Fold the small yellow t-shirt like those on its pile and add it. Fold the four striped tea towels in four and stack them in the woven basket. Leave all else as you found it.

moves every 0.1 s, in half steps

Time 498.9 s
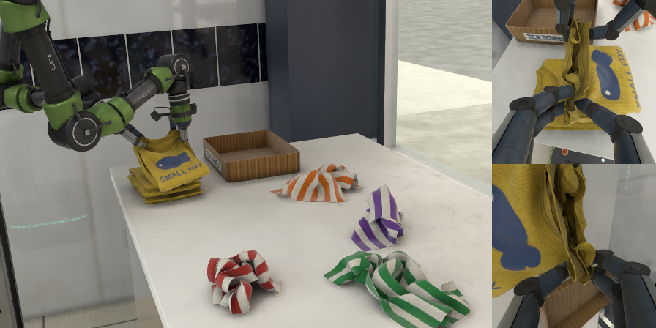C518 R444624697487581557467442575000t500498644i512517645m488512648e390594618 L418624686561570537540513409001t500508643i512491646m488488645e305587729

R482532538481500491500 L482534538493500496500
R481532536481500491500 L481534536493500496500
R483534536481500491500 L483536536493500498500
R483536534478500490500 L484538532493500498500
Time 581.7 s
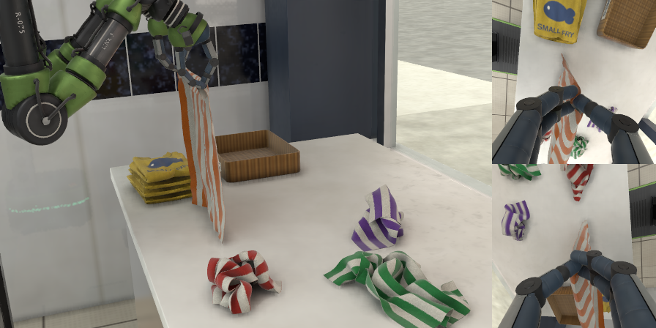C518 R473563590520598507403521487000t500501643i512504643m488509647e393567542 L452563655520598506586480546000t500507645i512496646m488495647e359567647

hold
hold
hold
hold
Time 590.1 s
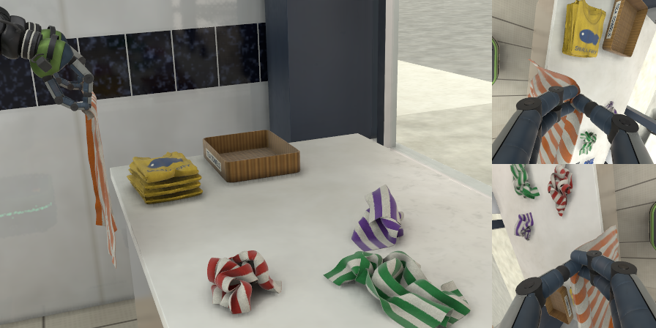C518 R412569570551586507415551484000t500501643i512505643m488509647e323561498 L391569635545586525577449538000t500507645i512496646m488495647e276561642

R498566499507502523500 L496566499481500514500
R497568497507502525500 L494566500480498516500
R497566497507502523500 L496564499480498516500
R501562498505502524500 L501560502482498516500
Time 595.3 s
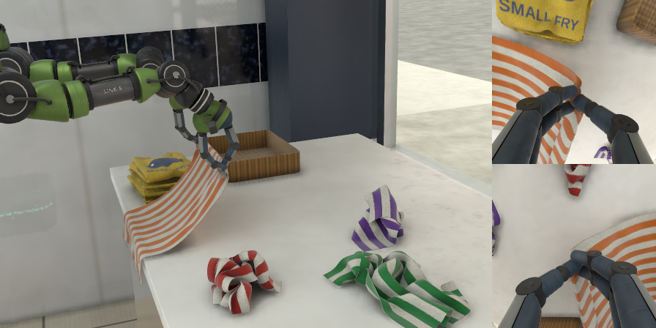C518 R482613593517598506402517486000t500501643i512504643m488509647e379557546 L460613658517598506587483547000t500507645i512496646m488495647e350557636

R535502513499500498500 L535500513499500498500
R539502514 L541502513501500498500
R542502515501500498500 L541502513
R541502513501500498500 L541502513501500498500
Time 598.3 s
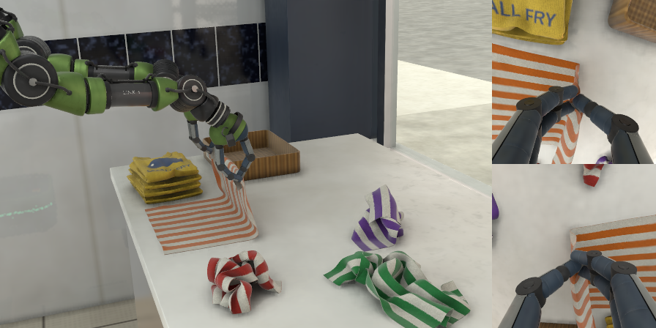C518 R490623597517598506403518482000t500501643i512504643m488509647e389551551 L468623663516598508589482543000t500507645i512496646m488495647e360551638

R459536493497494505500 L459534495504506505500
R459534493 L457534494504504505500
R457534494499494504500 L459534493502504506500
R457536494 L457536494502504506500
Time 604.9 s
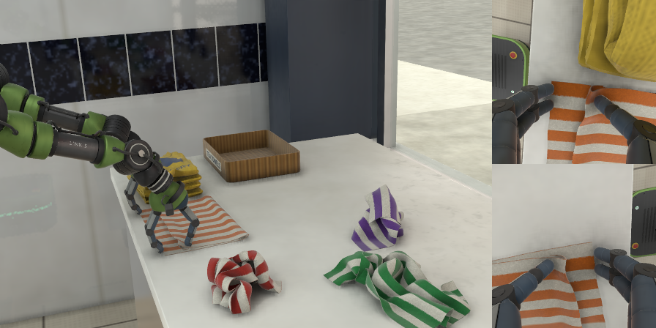C518 R449658585502600501403502477050t500466645i512533646m488533646e366563540 L425658651499600508592498539050t500534645i512467646m488467647e332564633

hold
hold
R502498501 L504500499
R507498502 L509500502
R512498505 L513498503498500499500
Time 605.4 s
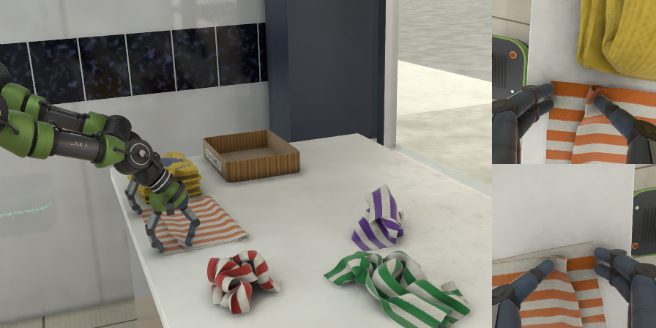C518 R450658586502600501403502477050t500466645i512533646m488533646e366562541 L426658651499600508592498539050t500534645i512467646m488467647e333564633

R514500504 L514498504
R516500506 L516498506
R514500504 L516498506498500499500
R514498504500502500500 L516498504498500499500
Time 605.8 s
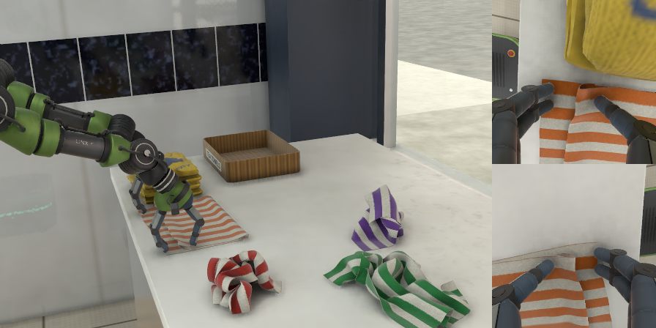C518 R452658587502600501403502477050t500466645i512533646m488533646e369561542 L429658652499600507592498539050t500534645i512467646m488467647e336563633

R514498504 L514500504
hold
hold
hold
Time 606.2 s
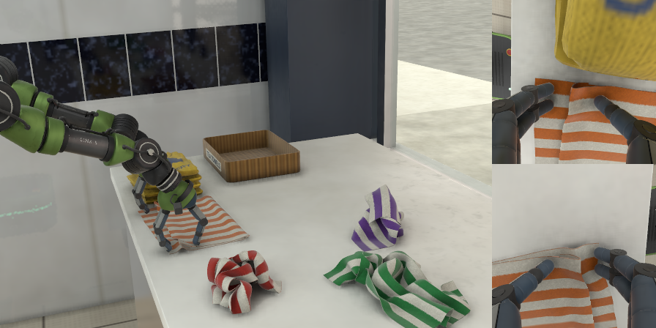C518 R454659587501600500403501478050t500466645i512533646m488533646e371560543 L430659652500600506592498539050t500534645i512467646m488467647e338562634

hold
hold
R502492499 L498496499496500499500
R504488501 L498496501493500498500
R511490503 L498496501493500496500
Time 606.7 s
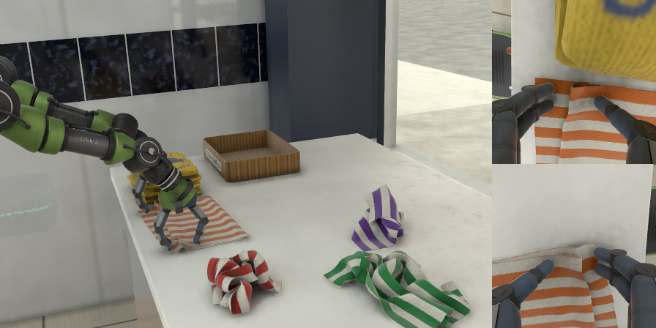C518 R454658587501600500403502477050t500466645i512533646m488533646e371560543 L430658652500600504592498539050t500534645i512467646m488467647e338562634

R514494504 L498498501
R511498503
L499500498498500499500
hold
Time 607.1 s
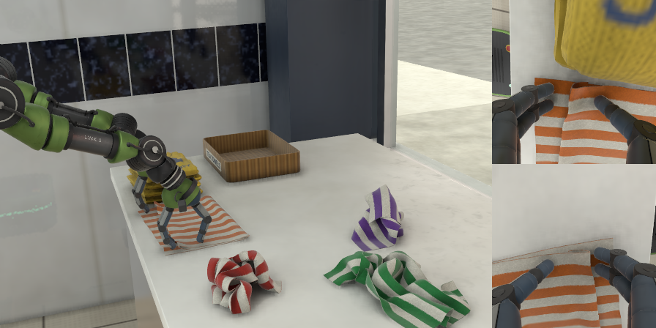C518 R456657588501600500403501477050t500466645i512533646m488533646e373559544 L430658652501600502592498539050t500534645i512467646m488467647e337562634

R500498500
L498498501
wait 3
R498500499
R498502499 L498500499
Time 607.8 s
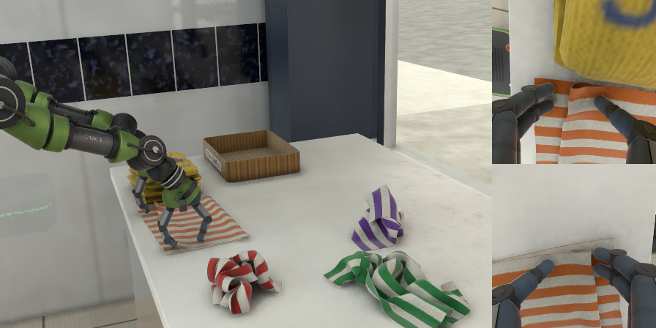C518 R456657588501600500403501478050t500466645i512533646m488533646e374559545 L430659652501600502592498539050t500534645i512467646m488467647e337562634

R498504499 L498502499
L498504499
R500504500
L498504499
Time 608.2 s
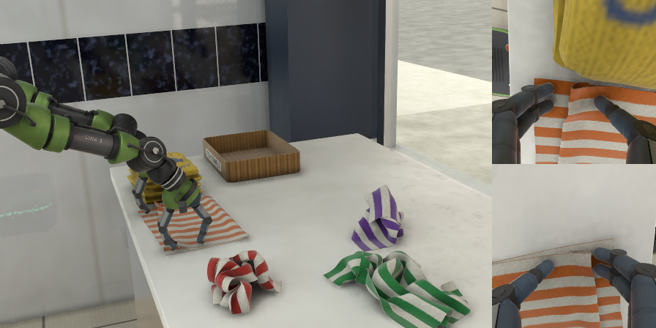C518 R456658588501600500403502478050t500466645i512533646m488533646e374559545 L430659652502600502592498539050t500534645i512467646m488467647e338562634

R498504499
R498504499
hold
hold
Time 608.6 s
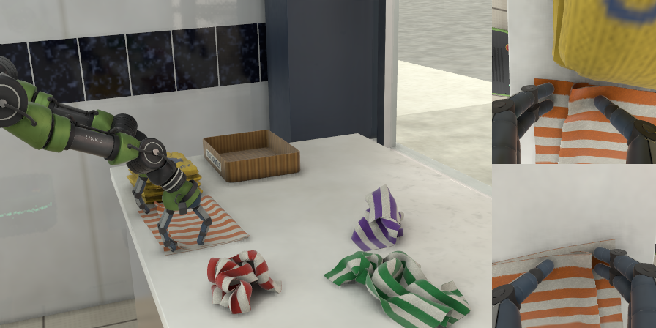C518 R456659588501600500403502477050t500466645i512533646m488533646e375559545 L430659652501600502592498539050t500534645i512467646m488467646e338562634

Lm500501500
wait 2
R500500500t500490500i500509500m500509500 L498502501t500509500i500491500m500491500
R502500499t500479500i500517500m500517500 L501502502t500521500i500480500m500480500
R504502501t500471499i500522500m500523500 L502502501t500529498i500471499m500471499
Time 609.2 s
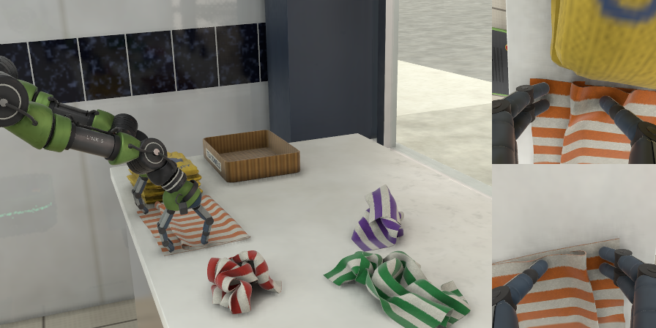C518 R457659588501600501403502478073t500453646i512543646m488543647e375559545 L431659652502600502592498539072t500546646i512457647m488457647e338562634

R504502501t500474498i500521500m500521500 L502502501t500527497i500472498m500471498
R504502501t500492499i500517499m500517499 L502502501t500511499i500479497m500478497
R504500501t500503501i500511499m500511499 L505500503t500498501
R506500500i500497500m500497500 L505498503t500491502i500504501m500505501
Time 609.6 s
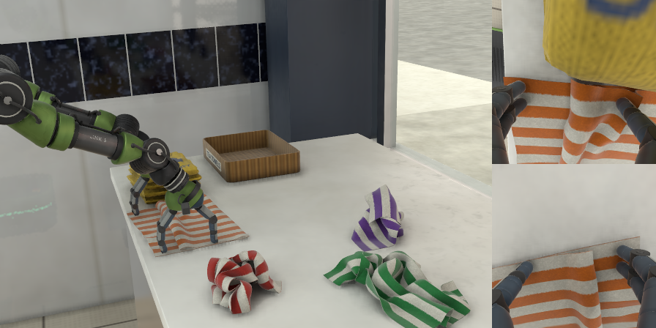C518 R458659588501600500403501478105t500440645i512562646m488562646e377558546 L432659653501600502592498539112t500562645i512432644m488432644e340561635

Rt500511502i500487501m500487501 L507498502t500484502i500516503m500517503
R506500500t500516501i500480501m500480501 L505500503t500477501i500525503m500525503
R506500500t500518501i500481501m500482501 L505502503t500477500i500523502m500524502
R506502500t500512500i500487500m500487500 L505504503t500485499i500516500m500517500
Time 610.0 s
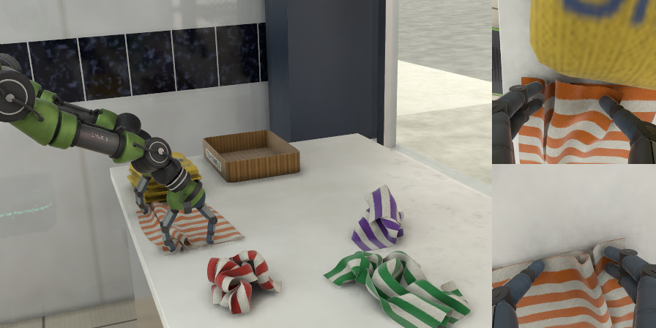C518 R459659589501600501403501478071t500456647i512543647m488545647e378557547 L433659653501600502592498539066t500538646i512455647m488455647e341561635

R506502500t500507499i500491500m500490500 L505504505t500491498i500513499m500514499
R506502500t500505498i500492499m500492499 L505504505t500494499i500511499m500511499
R506502500m500493500 L505502505
R506500500i500494500 L505500503m500506500
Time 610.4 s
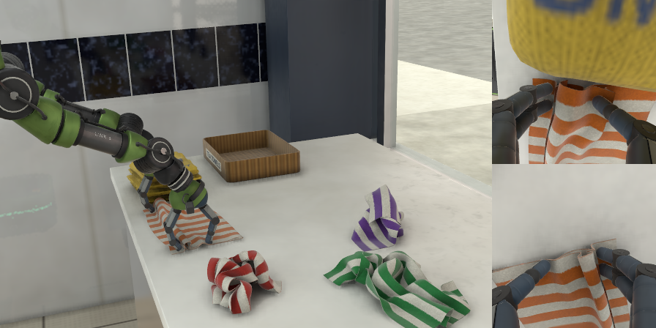C518 R460659589501600500403501478057t500462645i512535646m488536646e380556548 L434659654501600502592498539048t500531645i512466646m488466646e343560635

R506500500m500496500 L505500503i500503500m500504500
R506500500 L505502503m500503500
R506500500i500498500 L505502503
R504500501
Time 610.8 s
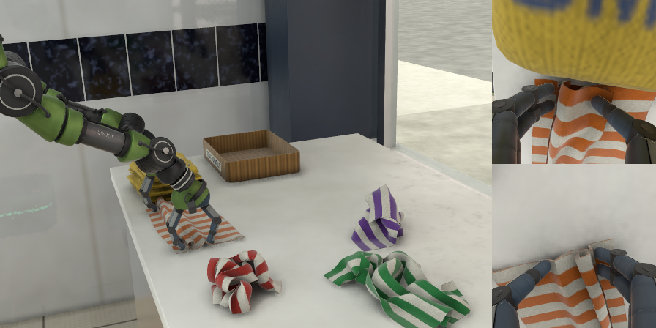C518 R462659589501600500403501478054t500462645i512533646m488534646e382555549 L435659654501600502592498539045t500530645i512468646m488468646e344560636

hold
Lt500501501
Rt500500501
hold
L498502501
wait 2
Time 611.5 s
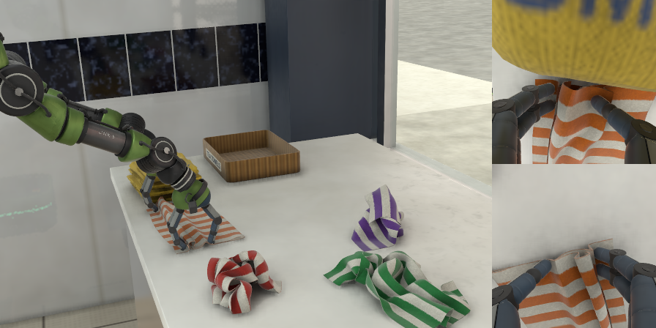C518 R462659589501600501403501478053t500462646i512532646m488534646e382554549 L435659654502600502592498539045t500530645i512468646m488469646e345559636

R495498497502498491500 L496498499502500493500
R493496498505498482500i500501501m500500501 L493498498504500484500
R491494496507498475500t500501500i500502501m500501501 L491496496506500477500t500502500i500501500
R488492495509500473500t500502500i500503501 L487496497507500473500m500500501
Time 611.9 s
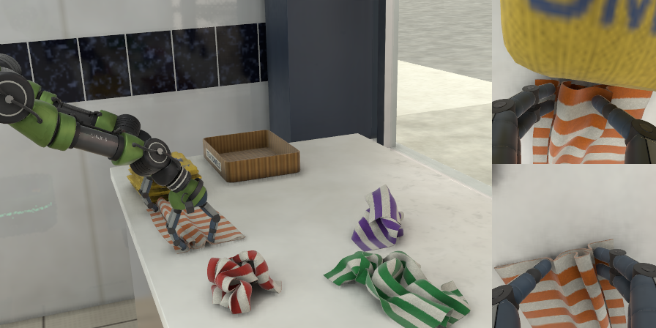C518 R462658589510599503403510477053t500463646i512533647m488534646e378557547 L435659654509600504591490539045t500532646i512469646m488469646e340561635

R488494495511500472500i500503500 L487494497508500471500i500501501m500500501
R488494495511500472500t500501500i500503500m500502500 L489494497508500471500
R488494495509500473500i500503500 L489496497509500473500
R484496494507498475500i500503500m500503500 L486496496508500477500
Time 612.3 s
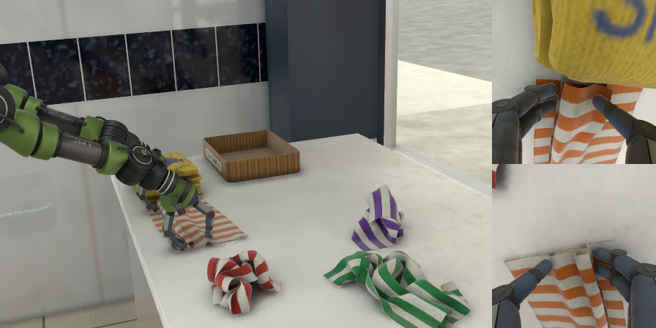C518 R461657589524597508406525478053t500464646i512533646m488534646e369561542 L434657654523597508589475539045t500532645i512470646m488470646e332564633

R480496495505498482500i500504501 L482498495506500484500i500499501m500499501
R477498492 L477500494i500498501m500498501
R474500491 L475500493i500497501
R473500491i500504501 L473500491499500498500i500496501
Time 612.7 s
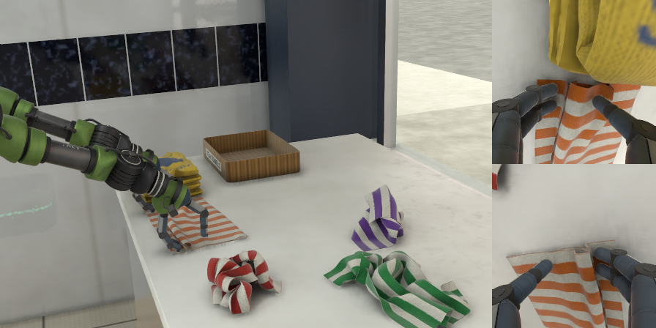C518 R458657588529595510407531478053t500464646i512533646m488535646e364563539 L431657653528595510587470538044t500532645i512471647m488471647e327565633

R472500489i500505501m500503501 L473502491499500498500m500496500
R472502489 L473502491i500495501
R472502489 L473502491
R472502489 L471502492
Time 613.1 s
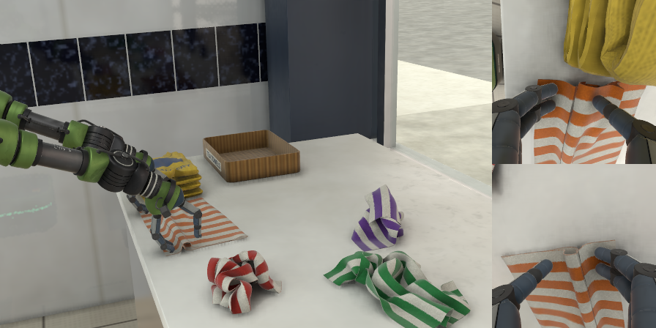C518 R454657587529595510407531478054t500464646i512534647m488535647e360564537 L428657652529595510587469538045t500532645i512471647m488469646e322566632

R472502489i500505501 L471502492i500494501m500497501
R474502489 L473502493
Ri500506501m500503500 L479502493i500494501
R486502496
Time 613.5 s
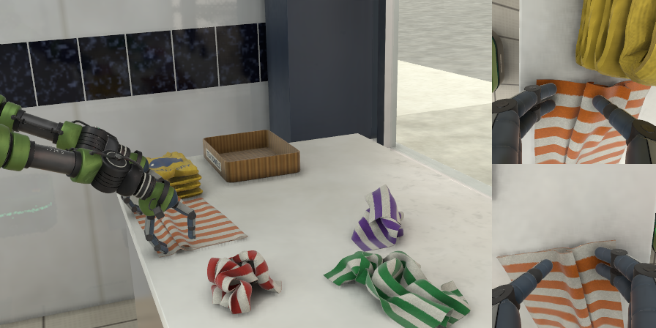C518 R451657585529595510407531478054t500464646i512534647m488535647e356565535 L424657651529595510587469538046t500532645i512470647m488469647e318566631

Li500494500
hold
hold
Li500495501m500498500
Rt500504500i500499500m500497500 Lt500496500i500501501m500503500
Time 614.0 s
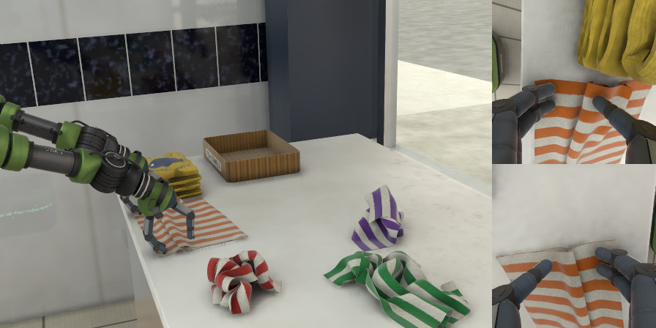C518 R450657585529595510407531478054t500464646i512534647m488536647e356565535 L424657650529595510587469538047t500532645i512468646m488469647e318566631

R498494499t500512500i500489500m500488500 L496496501t500488500i500510501m500512500
R498488499t500512500i500488500 L496488499i500511501
R497482497499500502500t500512500i500488500m500488500 L496482501499500502500t500495500i500511500m500507500
R495482495498498507500t500506500i500495500m500495500 L494480500498502507500t500496500i500506500m500505500
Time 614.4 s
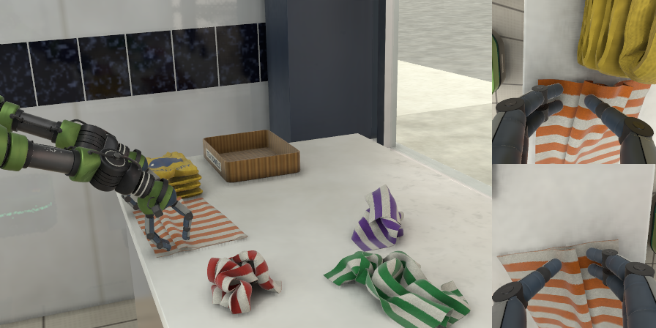C518 R450655585529595509407530478029t500477646i512522647m488523647e355566534 L424656651528595509587470538026t500522645i512479647m488479647e317567631

R490486494494496514500t500505500i500495500m500495500 L489484499496502516500t500495499i500503499m500504499
R486490494493494521500t500501500i500499500m500499500 L487490497493504521500t500487496i500508497m500510497
R486492494490494524500t500505498i500496499m500496499 L486494496493504525500t500498499i500503499m500502499
R484496494491492526500t500501500i500498500m500497500 L488496495491506526500t500502501i500500501m500499501
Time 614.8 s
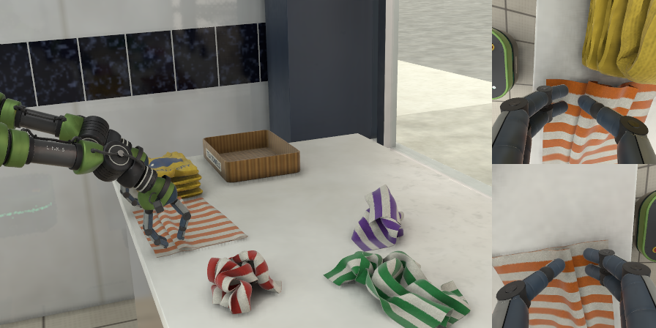C518 R448654584519598506405520475022t500481645i512519646m488520646e355566534 L422654650518598506591481538013t500515643i512484645m488485645e317566631

R486496494491492527500t500504499i500497499m500497499 L488496495491506527500
R484496494491492527500t500507498i500495499m500495499 L486496494491506527500i500498501
R486498496493494525500t500499500i500501500m500501500 L486498496493506525500m500499500
R486504496493494521500i500501501m500500501 L488502495493504521500
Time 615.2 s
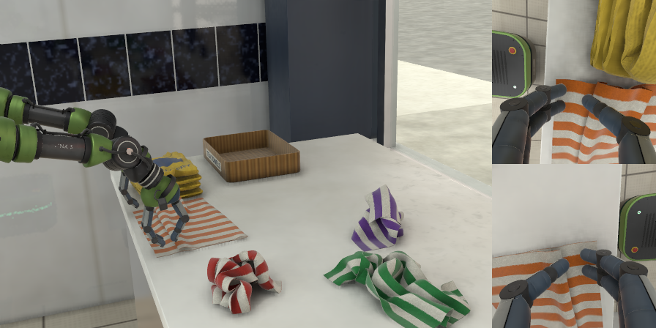C518 R446654583505600502405505470016t500484644i512517646m488517646e358565535 L420654650504600502593495535019t500519645i512482647m488482647e321566632

R491512496 L491510496
R495516497t500498501 L493516498
R497520497 L498520499
R498522499498500501500 L498522501
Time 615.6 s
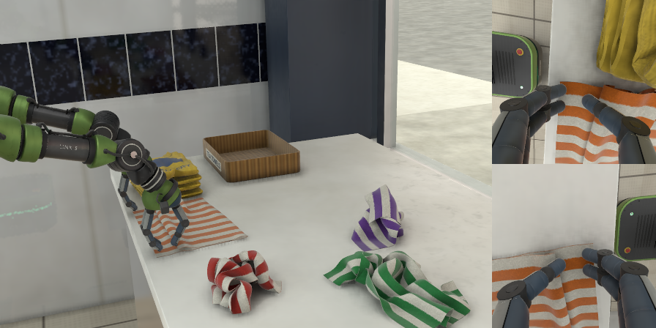C518 R445656583500600501405500469020t500481645i512518647m488518647e360564536 L419657649500600500594500535020t500519645i512482647m488482647e324566633

R498516499 L498516501
hold
hold
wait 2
R500500500t500492500i500508500m500508500 L502500499t500509500i500492500m500492500
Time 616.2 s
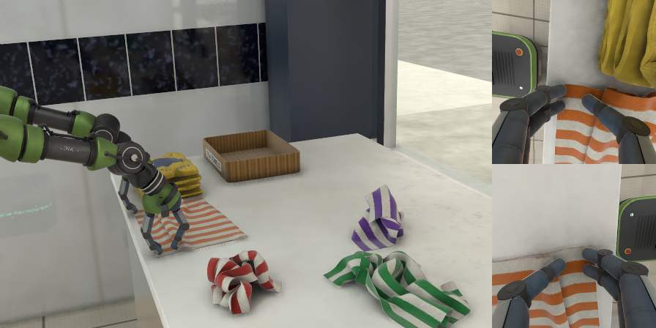C518 R445658583500600500405500469020t500481645i512518647m488518647e361564537 L419658650500600500594500535020t500519645i512482647m488482647e325565633

R504500501t500490500i500510500m500510500 Lt500510500i500490500m500490500
R507500502 L506500500t500509500
R507498502 L507498502
R505498503 L507498502
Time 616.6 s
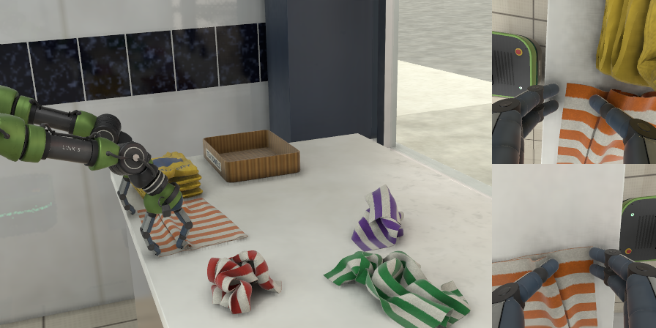C518 R446658583500600500405500469039t500471646i512528647m488527647e363564538 L420658650500600500594500535039t500528645i512473647m488473647e326565633

R504498501 L505498503
R504498501 L505498503
R506498500 L505498503
hold
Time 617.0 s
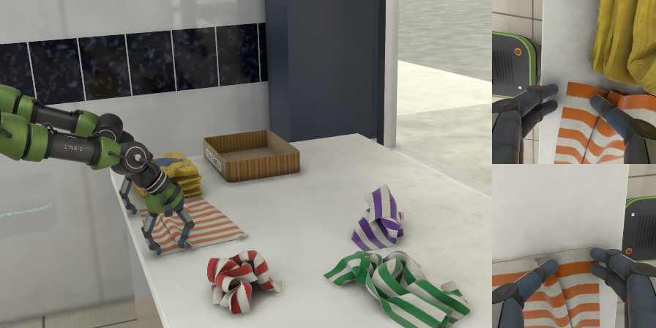C518 R447658583500600500405500469040t500471646i512528647m488528647e364563538 L421658650500600500594500535040t500529645i512472647m488472647e327565633

hold
hold
hold
hold
L502496501501500496500t500499500i500501500m500501500
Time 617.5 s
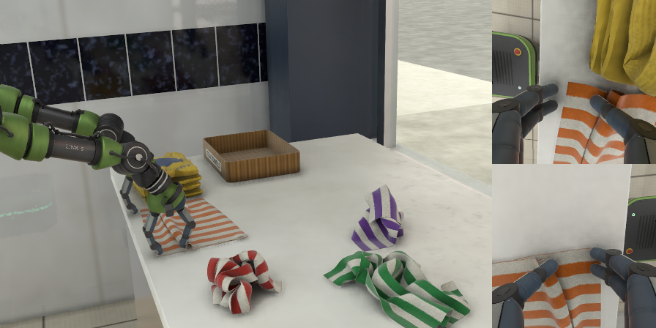C518 R447658583500600500405500469040t500471646i512528647m488528647e364563539 L421658650500600500594500535040t500529645i512472647m488472647e327565633

L505494503504502491500t500493499i500505499m500505499
L508490506504502486500t500497500i500504500m500503500
L508490506506502484500t500495499i500505499m500504499
L510492507505500482500t500488497i500510498m500510498
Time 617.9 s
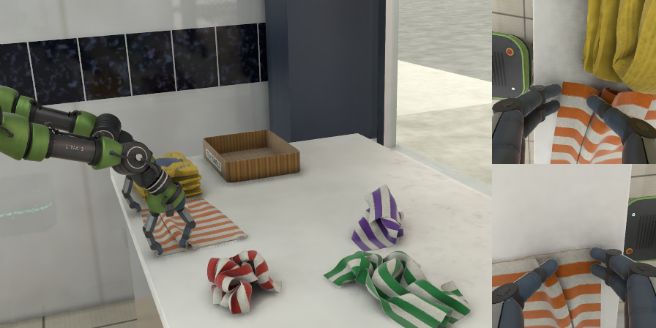C518 R448658583500600500405500469040t500471646i512528647m488528647e364563539 L423657651507600502594493534030t500524645i512477646m488476646e325565633

L510496507505500482500t500498500i500502500m500501500
L510500506504500484500t500503501i500498501m500499501
L507504504505500488500
L504508501t500504501
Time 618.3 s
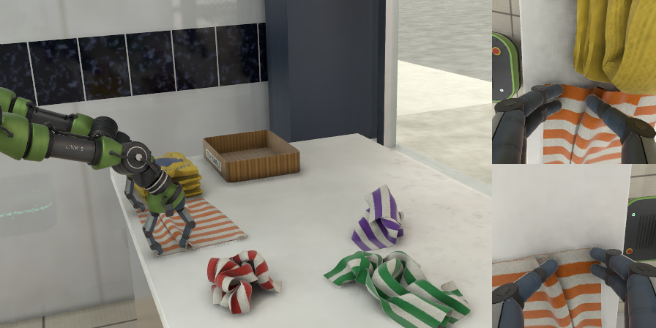C518 R447658583500600500405500469040t500471646i512528647m488528647e364563539 L425657652515599505593484534030t500524645i512477647m488477646e324566633

L500510500501500498500i500499500
L493508498499500502500
L488504495497500505500
L483502492496500507500
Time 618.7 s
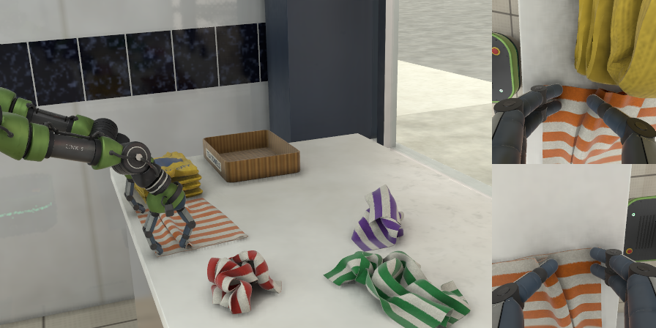C518 R448658583500600500405500469040t500471646i512528647m488528647e364563539 L424658652514599504593485534030t500525645i512477646m488477646e324565633

L481502493496500509500
L481502493497500511500
L481502493497500511500
L483504492496500514500i500498501
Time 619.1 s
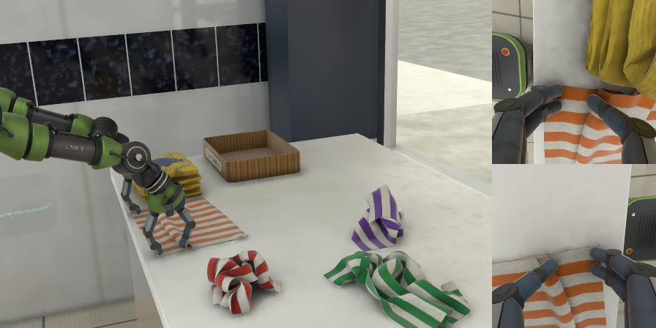C518 R447658583500600500405500469040t500471646i512528647m488528647e364563539 L422659651508600503594491534030t500525645i512478646m488477646e324566633

L485504492494500516500m500498501
L488502495
Li500497501
hold
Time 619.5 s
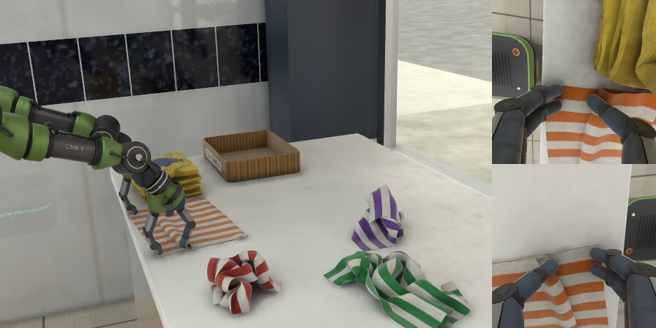C518 R448658583500600500405500469040t500471646i512528647m488528647e364563539 L420659650502600500594498534030t500525645i512477646m488477647e325565633

hold
Lm500497500
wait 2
L500502500500500500500
hold
L498498501t500504500i500494501m500495501
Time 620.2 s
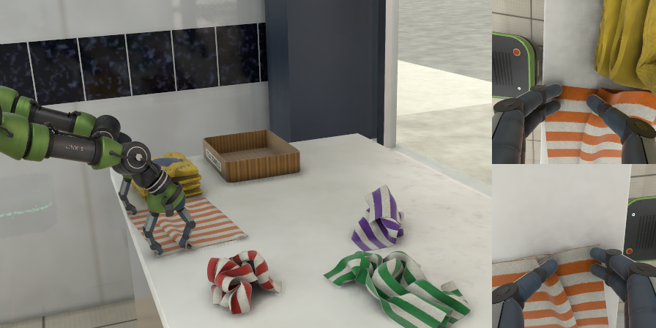C518 R447658583500600500405500469040t500471646i512528647m488528647e364563539 L420659650501600500594499534031t500524645i512476647m488476646e325565633

L496492499501500502500i500494501
L491490498t500505500i500493501m500495501
L489490497501500502500t500502500
L488496495t500499500i500501499m500501499
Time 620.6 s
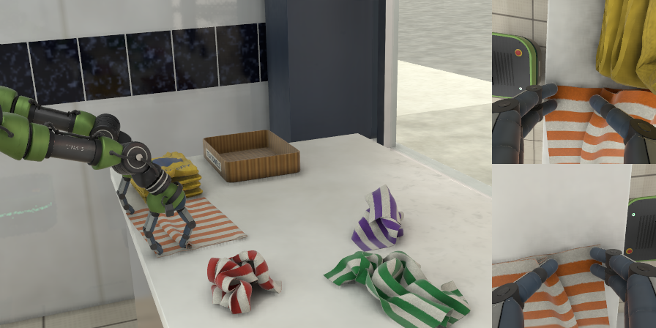C518 R448658583500600500405500469040t500471646i512528647m488528647e364563539 L419658650500600500594500534041t500529645i512470647m488471647e324565633

L490502494t500499500i500503499
L493506496t500499500m500502499
Lm500501500
hold
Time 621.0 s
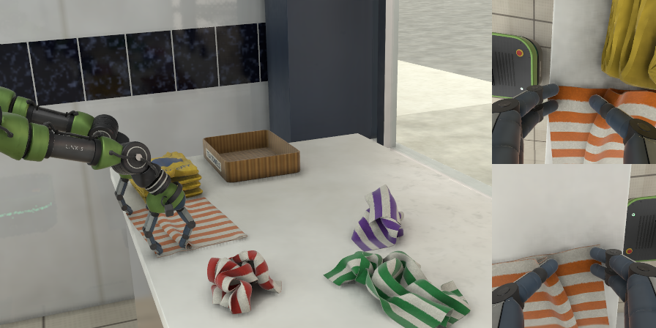C518 R447658583500600500405500469040t500471646i512528647m488528647e364563539 L418659650500600500594500534038t500528645i512473647m488473646e324566633

hold
L498498499
hold
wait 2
R498502501 L498502501
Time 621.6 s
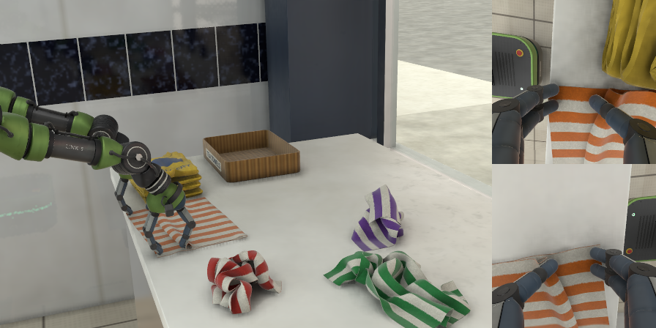C518 R447658583500600500405500469040t500471646i512528647m488528647e364563539 L418659649500600500594500534038t500528645i512473647m488473646e324566633

R498504501 L498504501
R498506501 L498506501
R498506499 L498506499
R498508499 L498506499
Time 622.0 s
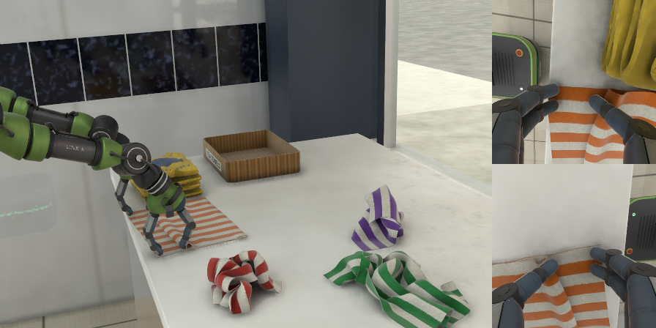C518 R448659584501600500405500469040t500471645i512528647m488528647e365563539 L418659650500600500594500534037t500528645i512473646m488473646e324566633

R498508499 Li500501500
hold
R498508499
hold
Ri500499500
